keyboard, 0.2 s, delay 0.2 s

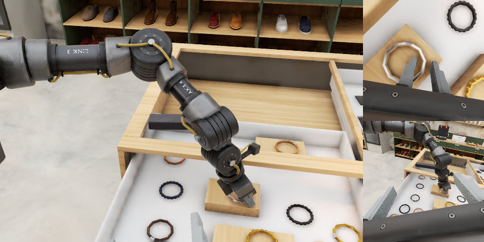R -38 397 309, -2 16 99, 93 -36 7, 110. L 176 737 704, 41 90 16, 37 0 -93, 28. Camera 788, 0 56 83, 100 1 0

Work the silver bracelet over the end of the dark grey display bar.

L> x28
